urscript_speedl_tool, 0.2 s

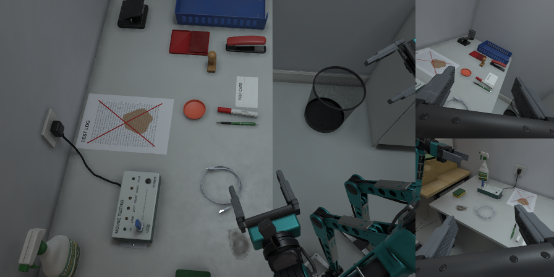R 412 721 514, -87 32 -38, -46 -25 85, 94. L 107 749 263, -24 21 95, 95 -17 27, 94. Camera 1096, 0 89 45, 100 -1 0

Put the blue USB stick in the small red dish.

speedl(in_tool([0.000, 0.000, 0.000, 0.00, 0.00, 0.00]), a=5) # right
rq_move(0) # right
speedl(in_tool([0.000, 0.000, 0.000, 0.00, 0.00, 0.00]), a=5) # left
rq_move(109) # left
